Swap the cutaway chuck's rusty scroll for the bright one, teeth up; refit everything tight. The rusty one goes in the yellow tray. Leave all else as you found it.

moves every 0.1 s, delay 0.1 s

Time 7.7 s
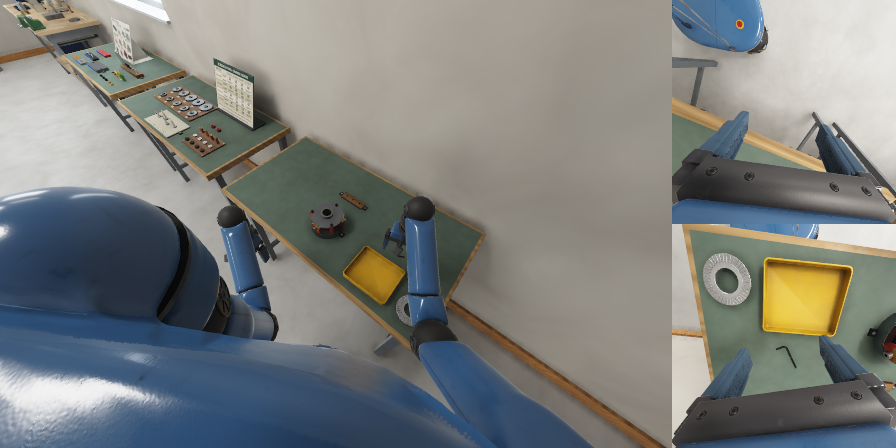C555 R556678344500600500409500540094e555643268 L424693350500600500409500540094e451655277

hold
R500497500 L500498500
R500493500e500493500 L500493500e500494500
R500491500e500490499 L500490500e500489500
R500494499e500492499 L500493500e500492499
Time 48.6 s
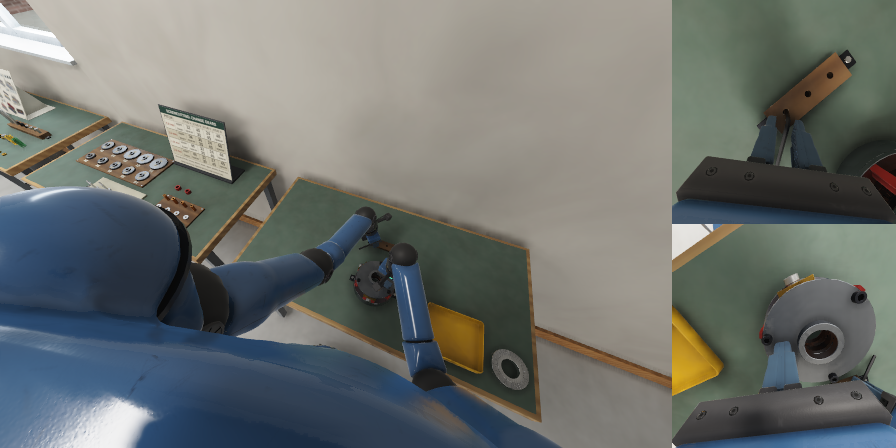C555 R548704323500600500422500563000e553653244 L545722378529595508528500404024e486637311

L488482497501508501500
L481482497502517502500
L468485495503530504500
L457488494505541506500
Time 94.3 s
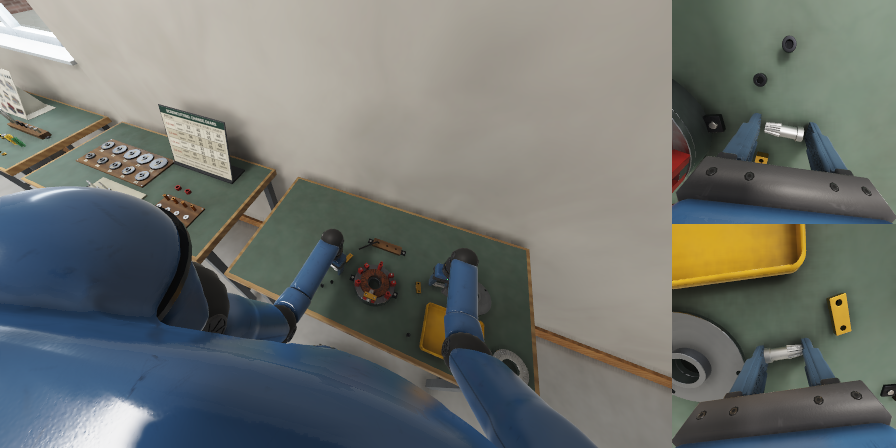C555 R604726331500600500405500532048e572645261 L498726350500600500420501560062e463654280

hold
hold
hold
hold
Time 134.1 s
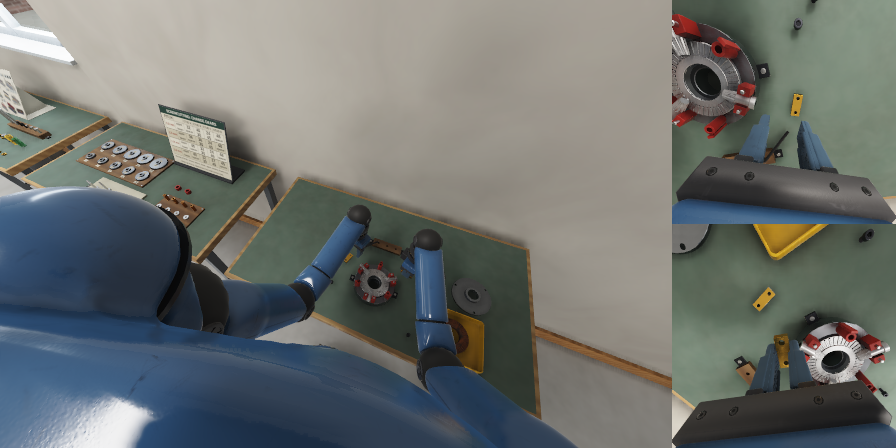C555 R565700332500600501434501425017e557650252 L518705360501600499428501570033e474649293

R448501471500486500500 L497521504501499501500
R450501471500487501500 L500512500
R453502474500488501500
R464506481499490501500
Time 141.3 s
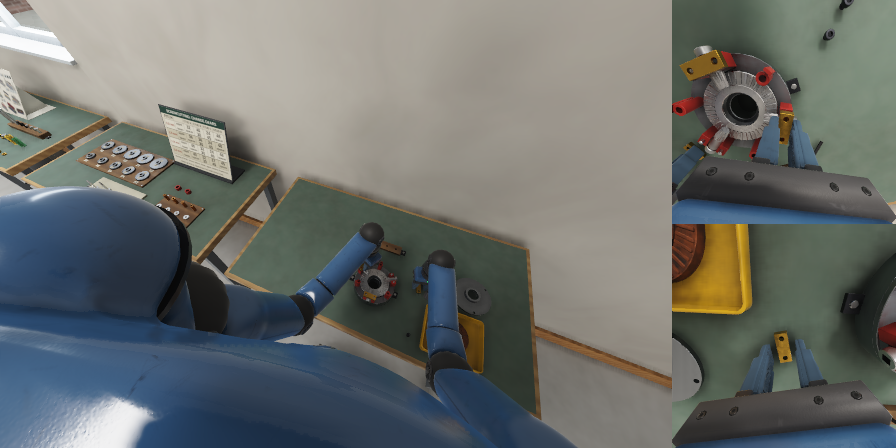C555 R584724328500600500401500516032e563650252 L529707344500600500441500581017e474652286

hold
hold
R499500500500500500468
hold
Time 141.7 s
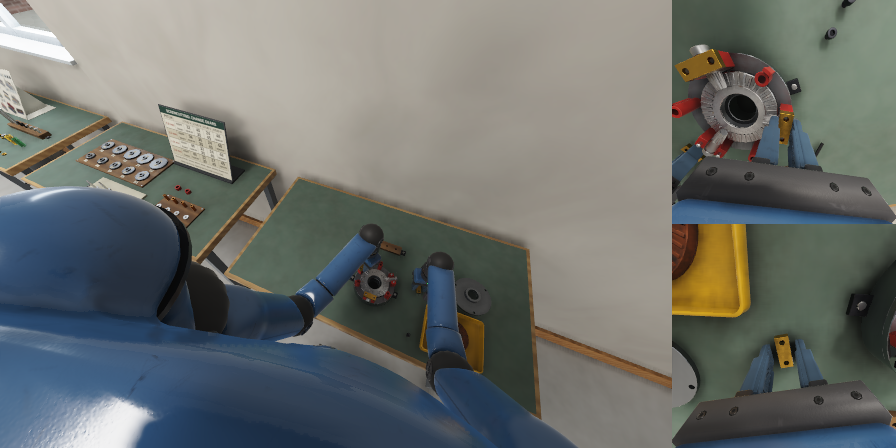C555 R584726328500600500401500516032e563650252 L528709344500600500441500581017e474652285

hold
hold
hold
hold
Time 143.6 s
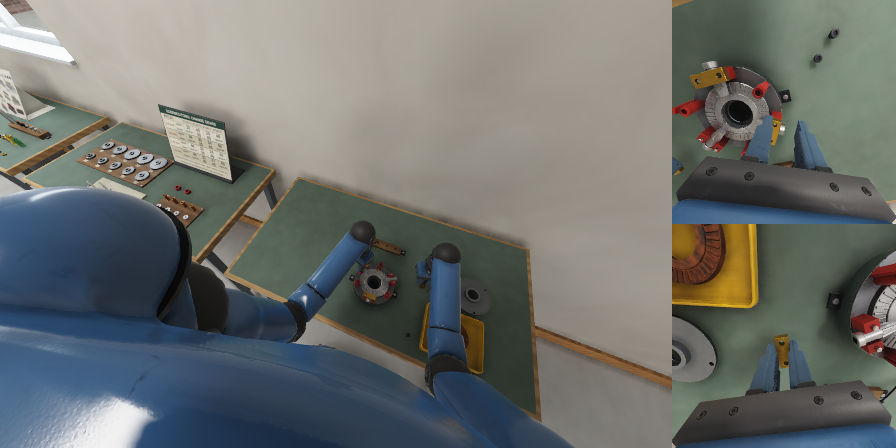C555 R582709328500600500401500514017e562651250 L518702341500600500432500573032e469653281

R456478505500489500500 L447510485500482500500
R449491506500487500500 L451515486500483500500
R450499506500487500500 L457519488500485501500
R463505505500490501500 L467518491500488501500
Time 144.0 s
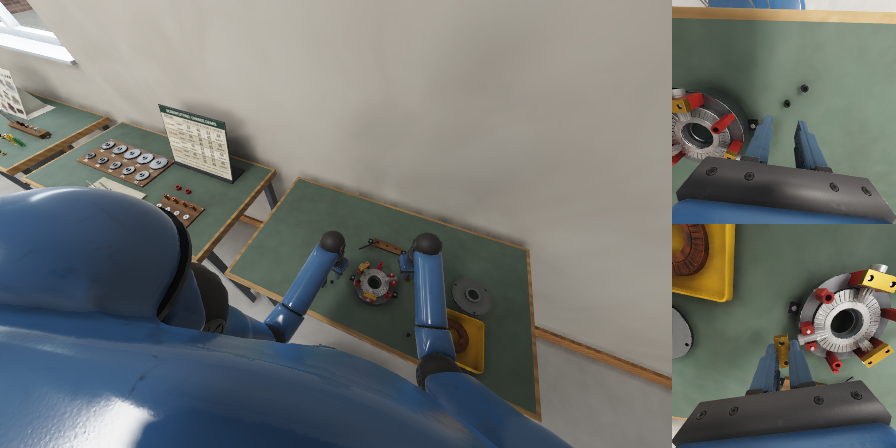C555 R563701331501600500400501497017e558651251 L496707335501600500415501552030e457656267

R481511503500495501500 L479513494500493501497
R494511501 L489507497500496501500
hold
R501501500 L500500500500500500500
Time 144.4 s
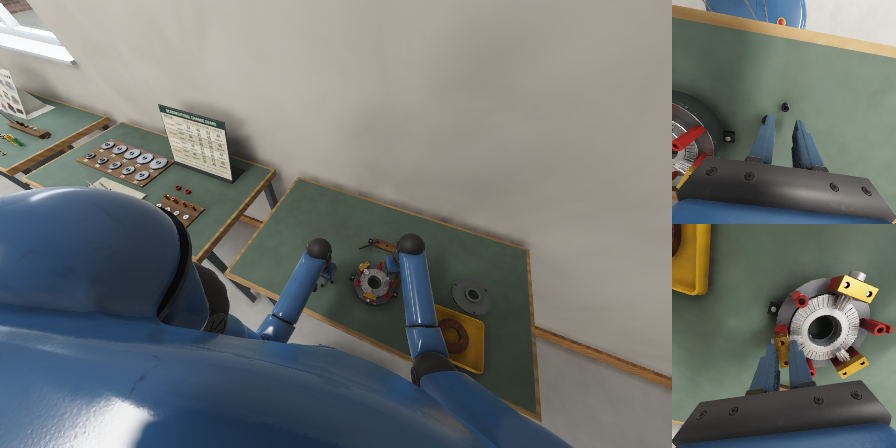C555 R555704332500600500401500490017e555651252 L488712332500600500410500543026e453656260

hold
hold
R499503500500499500500 L498507497
R499506500 L497514494
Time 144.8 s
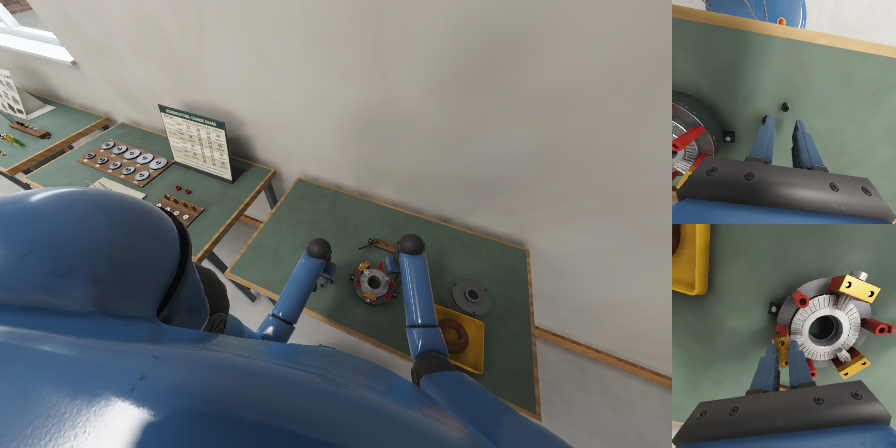C555 R555705332500600500401500490017e555651252 L488712332500600500410500543026e453656260

R500507500 L497519493
R500506500 L498520494
R500506500 L499518496
R500506500 L500514499
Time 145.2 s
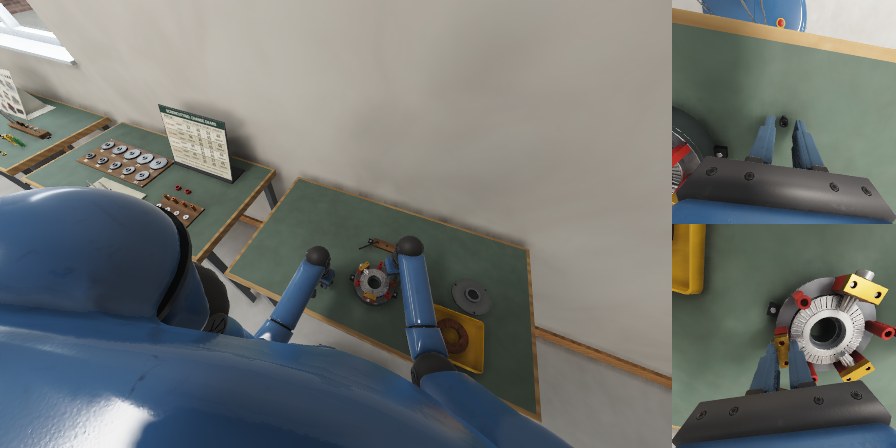C555 R555708332500600500401500489017e554651252 L486721330500600500410500543026e452655258

L500508501
R500501500
hold
L500499500500500500474
hold
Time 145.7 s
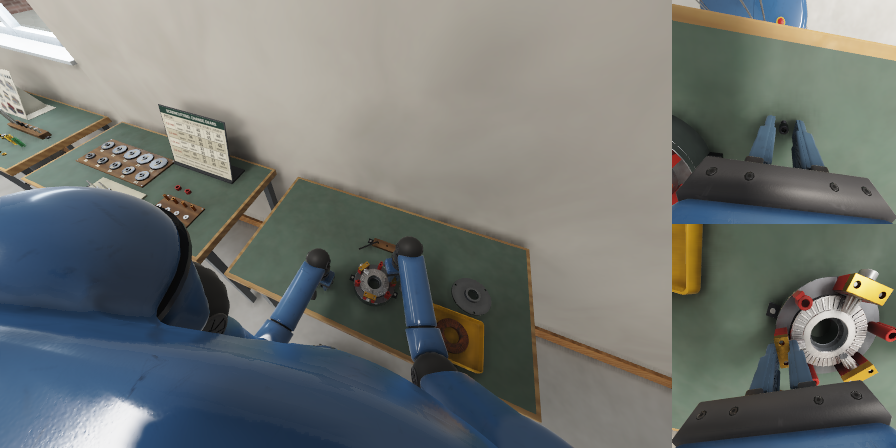C555 R555709332500600500401500489017e555651252 L486724330500600500410500543026e452655258

L500500500
hold
hold
hold
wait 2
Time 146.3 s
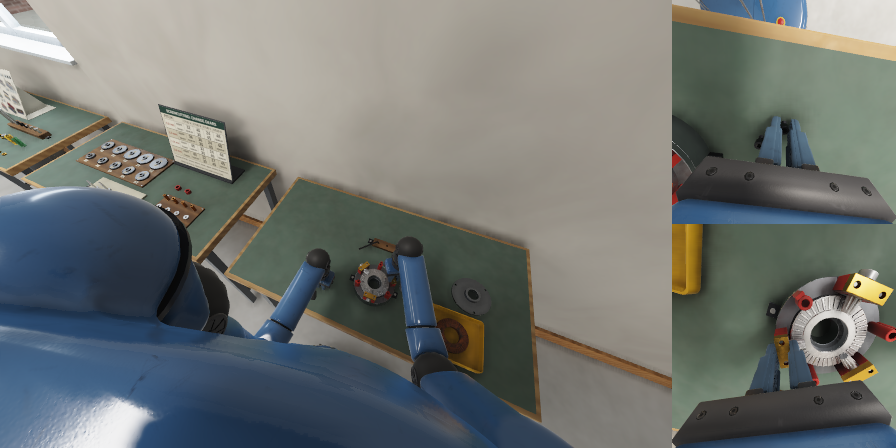C555 R555709332500600500401500489017e555651252 L486724330500600500410500543013e452655258

hold
hold
R500501500500500500515
hold
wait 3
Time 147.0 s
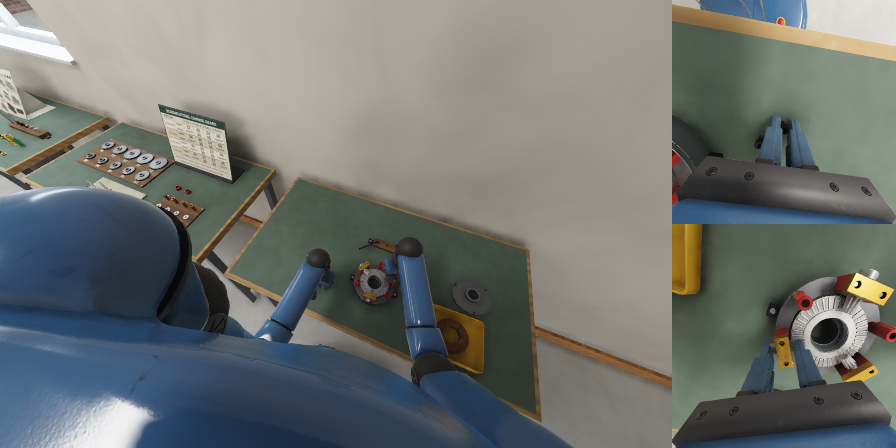C555 R555709332500600500401500489032e555651252 L486723330500600500410500543012e452655258

hold
R500496500
R500489500
R506484499500501500500
R517483498500503500500
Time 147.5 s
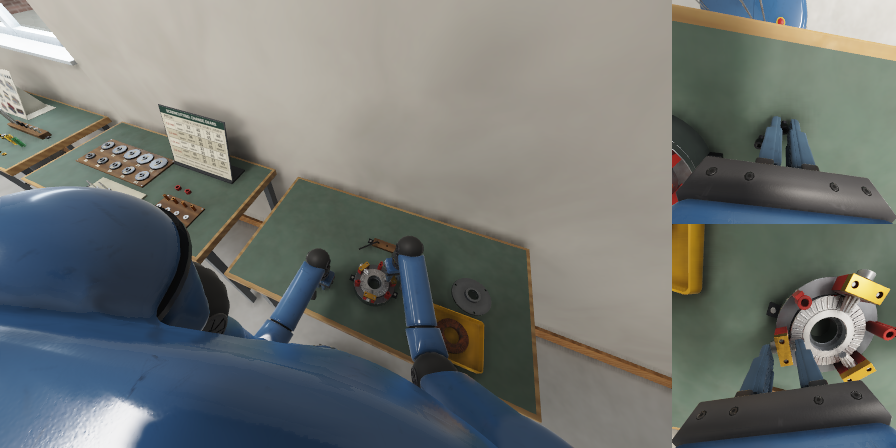C555 R555707332500600500401500489032e555651252 L486724330500600500410500543012e452655258

R531487496500504500500
R545495495500506500500
R553502494499507500494
R555506494499507499500
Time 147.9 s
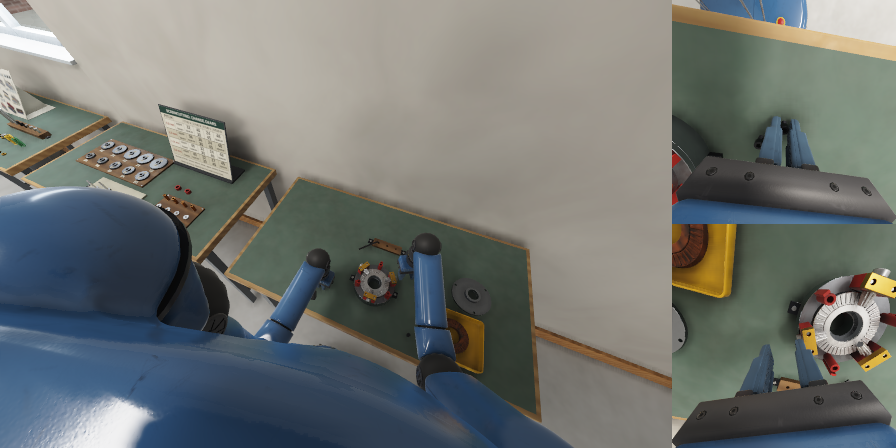C555 R568702330499600501400500495032e558651251 L487724330500600500410500543012e452655258

R555508494500508499487
R554510494500508500500
R554511493500507500494
R555510494500507499500
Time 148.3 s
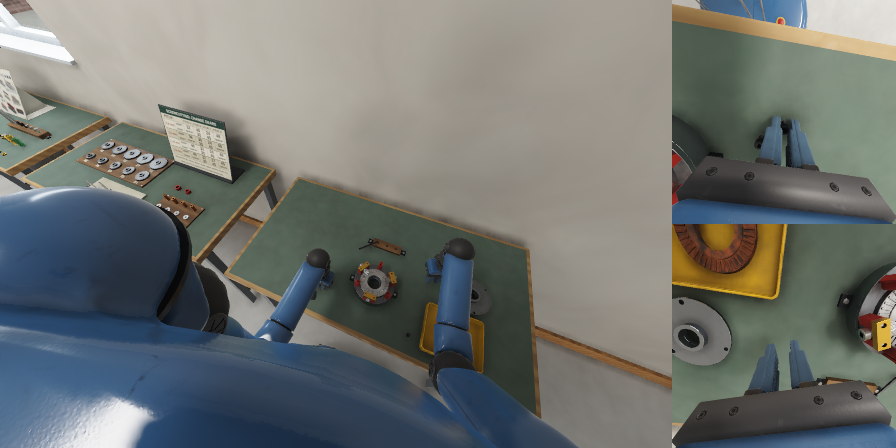C555 R593705327499600500400499507019e566650252 L486724330500600500410500543012e452655258

R555510494500507499495
R555510494500507499500
R552510494500507499494
R547509494500507499500
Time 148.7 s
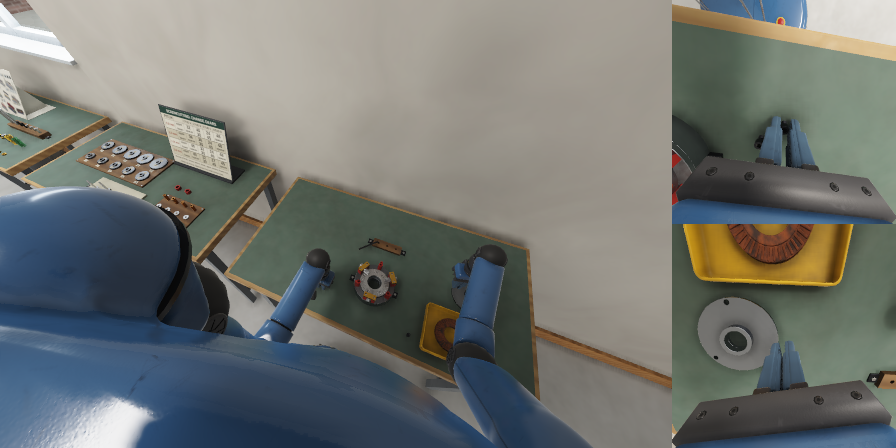C555 R617710324499600500402499518006e576646257 L486724330500600500410500543012e452655258

R538507496500505499500
R525504498500503499500
R513502498501502500500
R504500499
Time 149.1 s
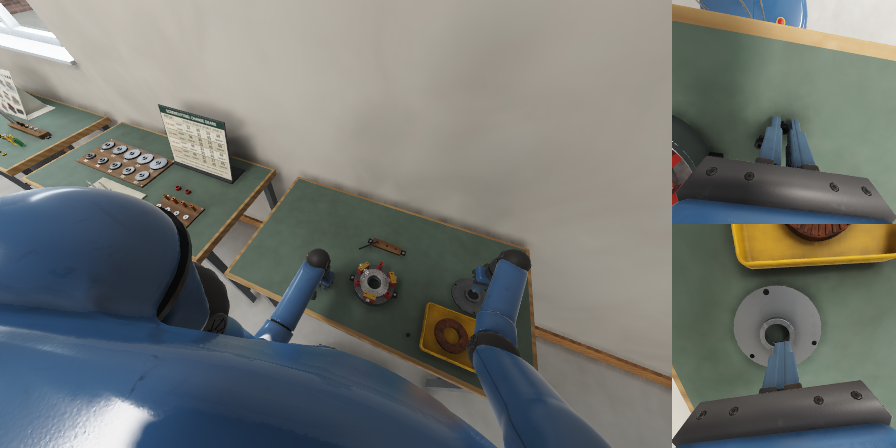C555 R634714322500600499403500526000e585641261 L486724330500600500410500543012e452655258

hold
hold
hold
R499505497
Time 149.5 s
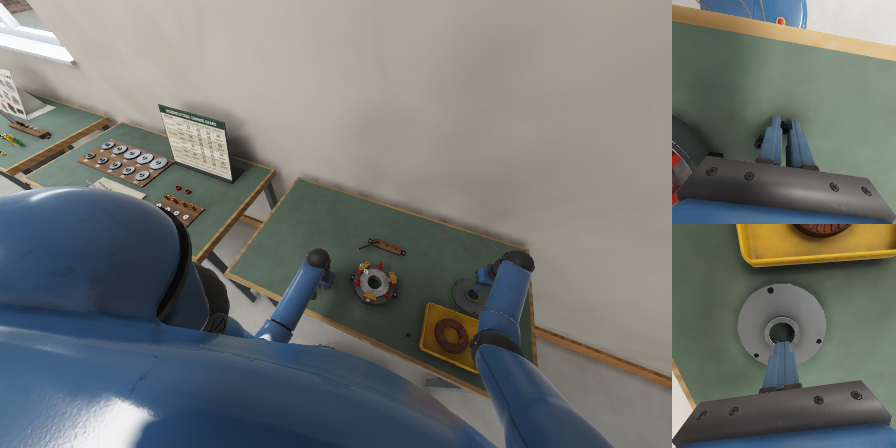C555 R635714322500600500404500526000e586641261 L486724330500600500410500543012e452655258

R499511494
R498516493
R498517494
R499515496
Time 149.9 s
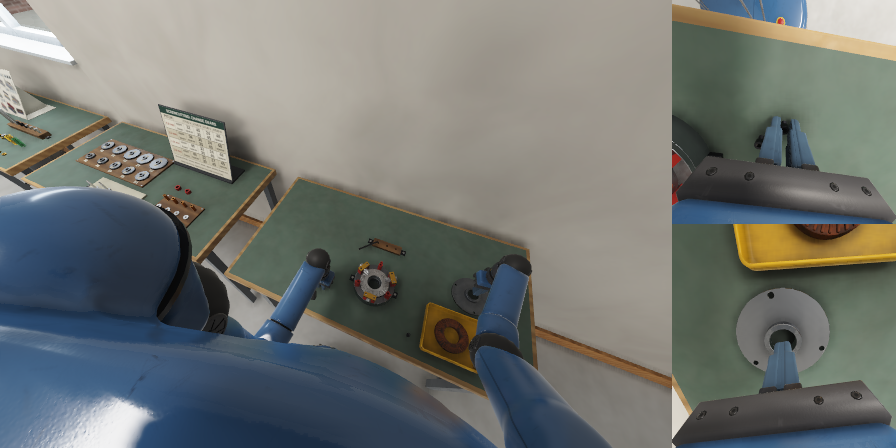C555 R635718320500600500404500526000e586641260 L486723330500600500410500543012e452655258

R500512499500500499522
R500507500
R500503500
hold
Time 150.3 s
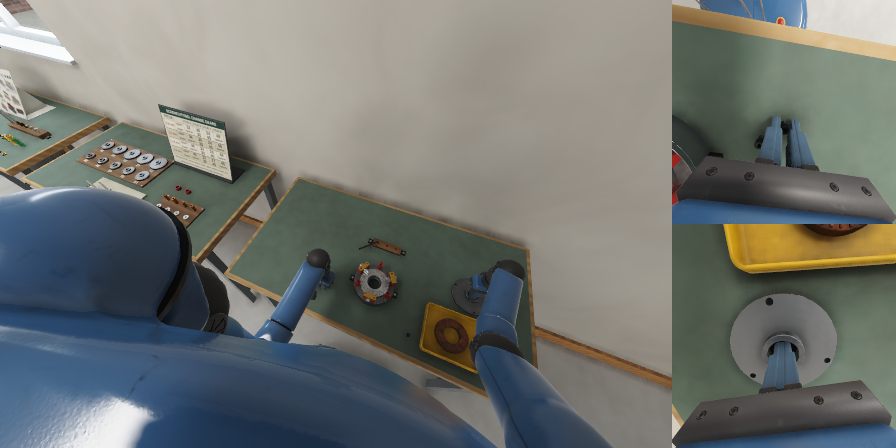C555 R635724319500600500404500526000e586641260 L486724330500600500410500543012e452655258

hold
hold
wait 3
R499493500
R497483500
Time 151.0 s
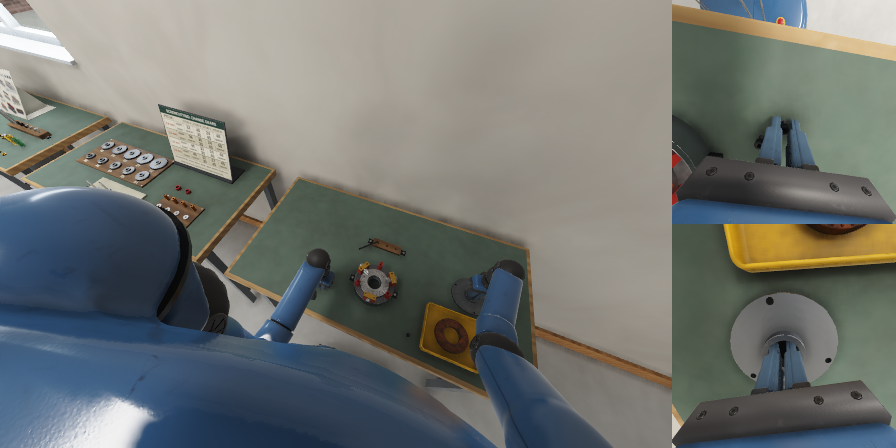C555 R635724319500600500404500526010e586641260 L486723330500600500410500543012e452655258

R491468503500497500500
R480459504500494500500
R463463504500491500500
R450472505501488500500
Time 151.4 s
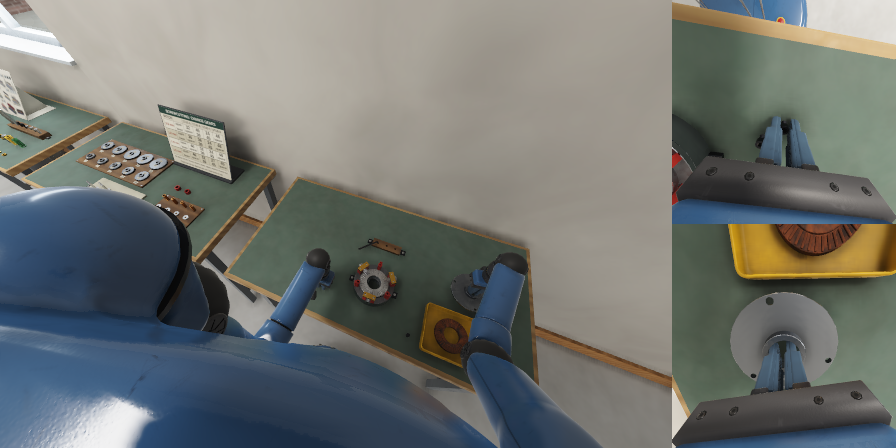C555 R628712320500600499402500521010e581644257 L486723330500600500410500543012e451655258

R443478506501486500500
R442480507500486500500
R442481507500486500500
R442483507500485500500
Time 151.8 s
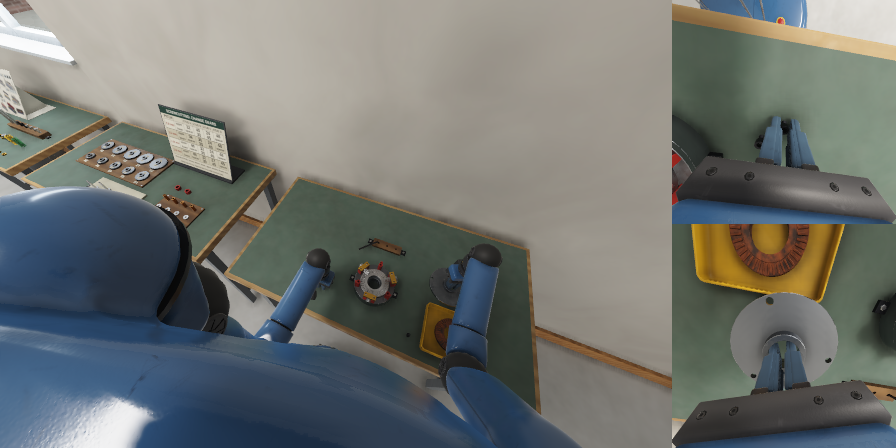C555 R603703323500600500400500500010e570649251 L486723330500600500410500543012e452655258

R441485507500485500500
R440488507501485500500
R440491506501485500500
R440493506500485500500
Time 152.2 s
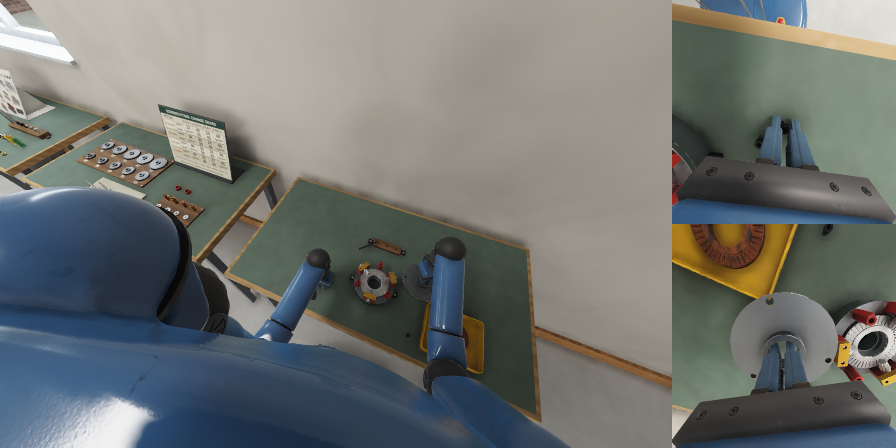C555 R577699325500600500403500477010e561651248 L486723330500600500410500543012e452655258

R440494507500485501500
R440496507500485501500
R443496507500486500500
R450496506501488500500
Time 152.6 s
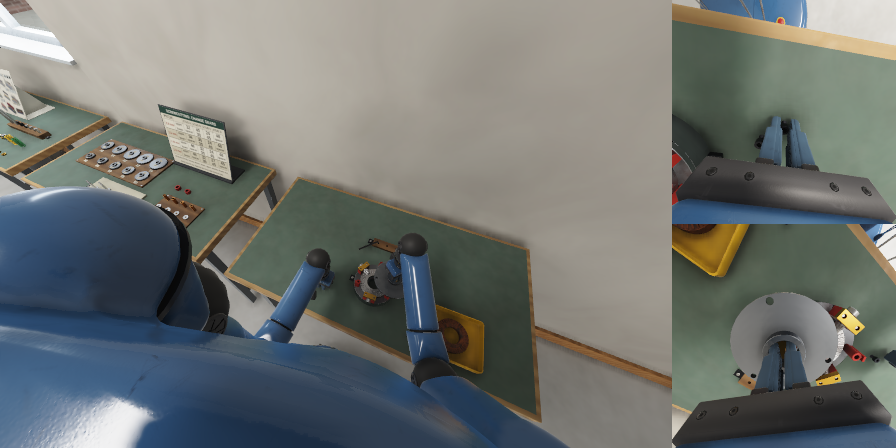C555 R551699328500600499410500456010e554652249 L486723330500600500410500543012e452655258

R465500504501491501500
R481503502500495501500
R493501502
hold
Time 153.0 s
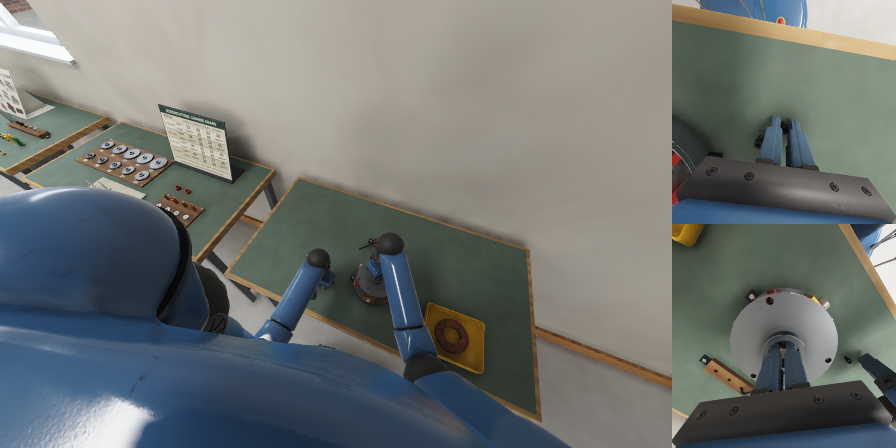C555 R539701330500600499416500446010e550651251 L487723330500600500410500543012e452655258

R500496500
hold
hold
R499499499
R499502498
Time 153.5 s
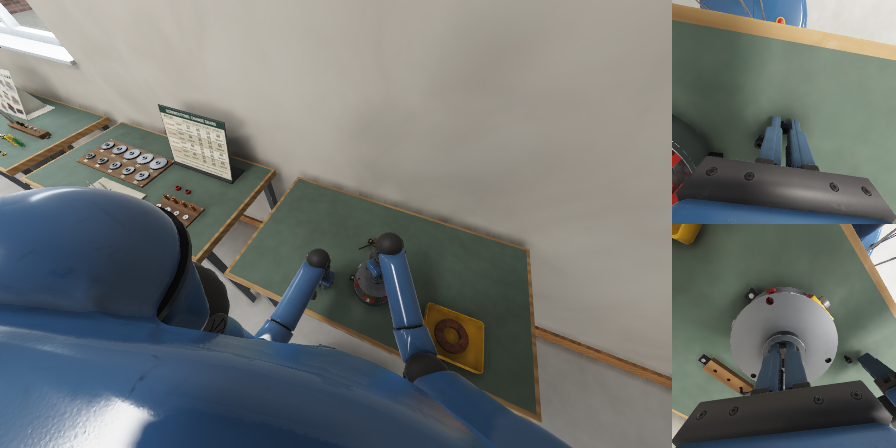C555 R538701330500600499416499446010e550651251 L486723330500600500410500543012e452655258

R499504498
R500504499
R500503499
R500502499
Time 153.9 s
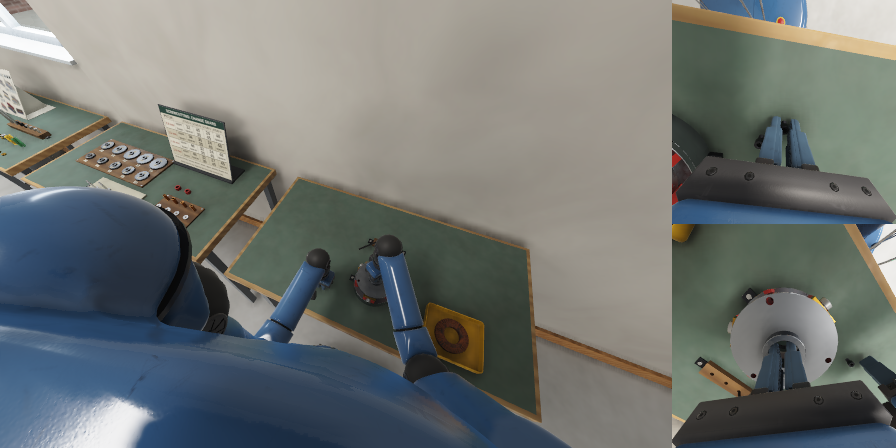C555 R538704329500600499416499446010e550651251 L486723330500600500410500543012e452655258

hold
R500501499500500500500
hold
hold
R500501499500500500495
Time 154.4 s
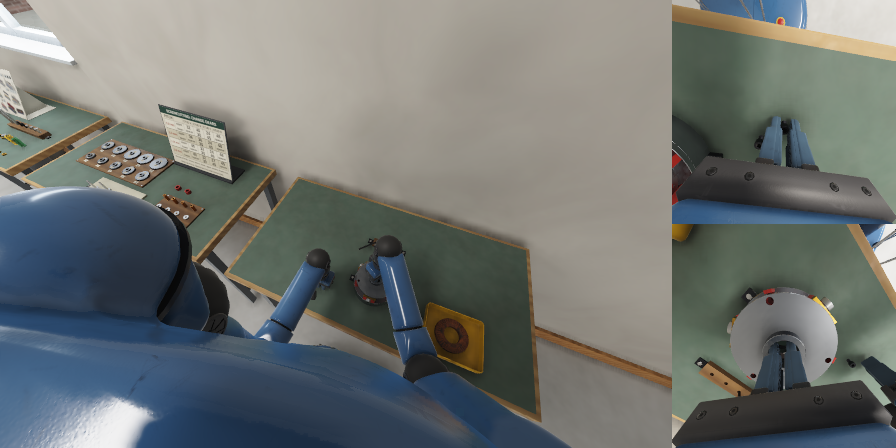C555 R538704330500600500416500446010e550651251 L486724330500600500410500543012e452655258

R500501499500500500495
R500501499500500500495
hold
hold
R500496500
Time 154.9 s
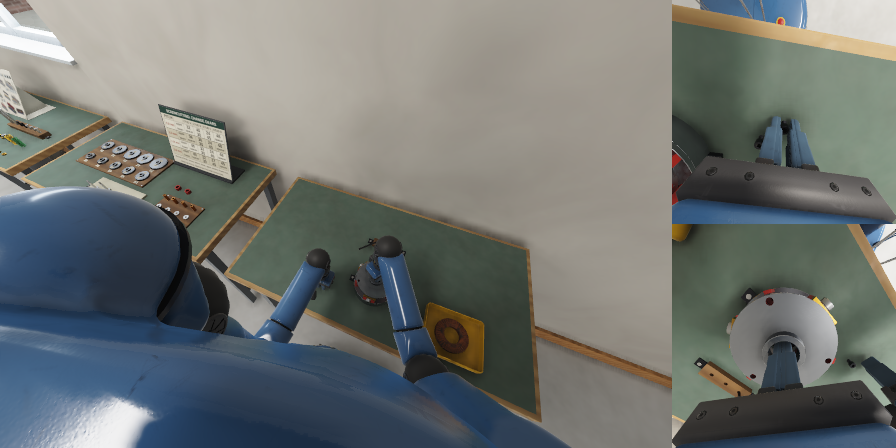C555 R538704330500600500416500446000e550651251 L486724330500600500410500543012e452655258

R500491500 L500499500
R500489500 L500493500
R500489499 L501484499
R501490497500502500500 L506471498500502500500
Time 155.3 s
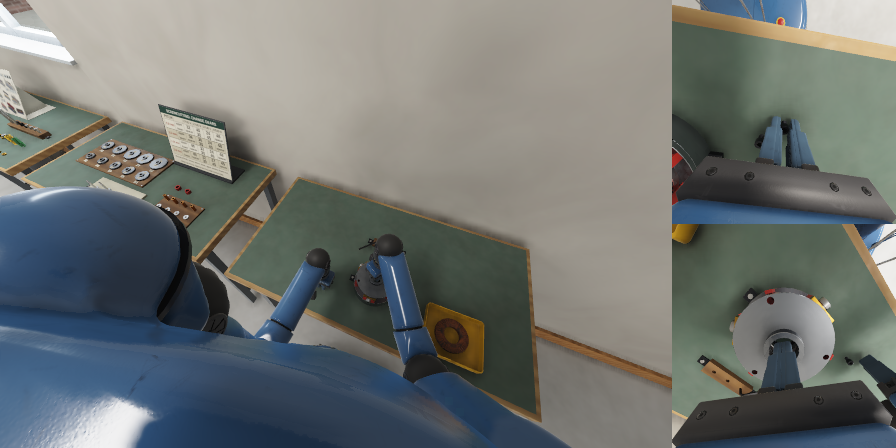C555 R538701330500600500416500446000e550651251 L486722330500600500410500543012e452655258

R504490493500504500508 L513460497500504500500
R512493482500509500500 L524456495500507500500
R520498469500515500512 L535457493500510500500
R526500460500519500500 L545464491499512500500
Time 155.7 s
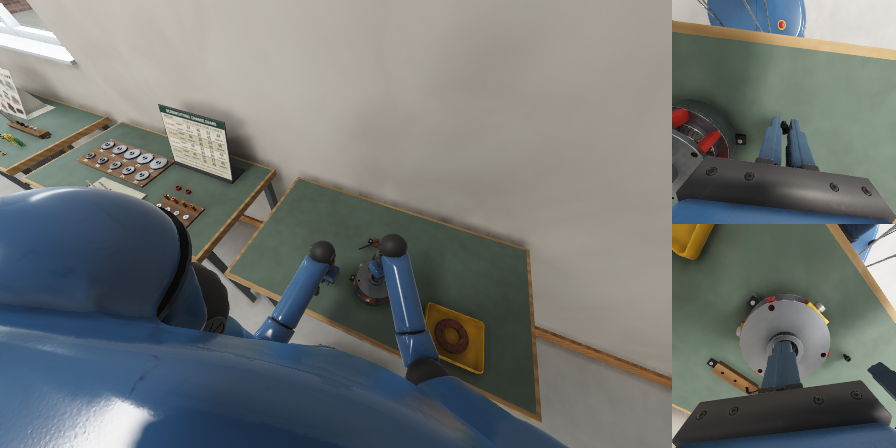C555 R541697326500600500412500452000e551652247 L493706328500600501413500549012e452655259

R528500455500522500511 L552472489499515500500
R529500454499523500500 L556484488500516500500
R529501454499523500506 L559494488500517500500
R528506456500522500500 L560499488499517499500
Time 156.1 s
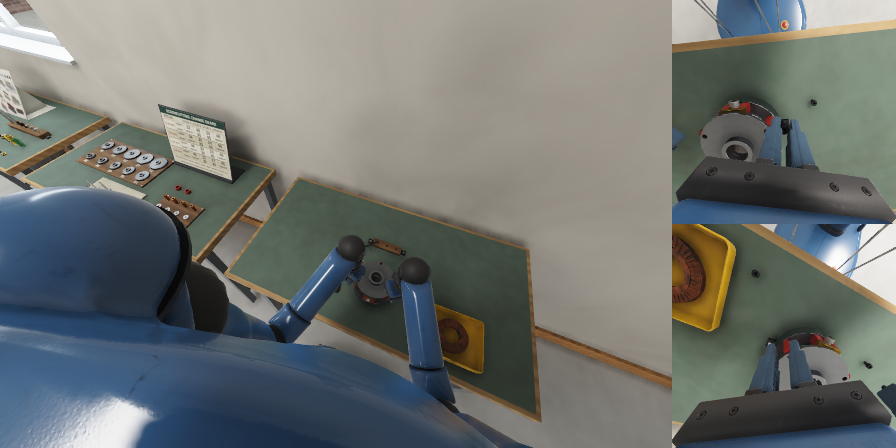C555 R553697307500600500401500483018e554656229 L514694324500600501425499566012e459656269

R527512458500520499500 L559500488499517499500
R520522469499515499500 L555503488500516499500
R511530482499509500500 L549506489500514499500
R505527492500504500500 L532511494500509499500
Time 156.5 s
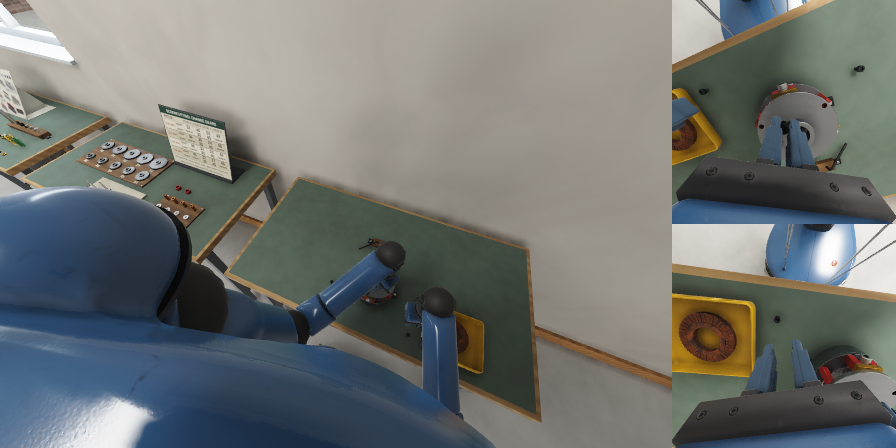C555 R564703289500600500401500513024e553655211 L539694318500600500444500583012e474653277

R501518498 L514515498500504500500
R499509500 L503511500
hold
hold
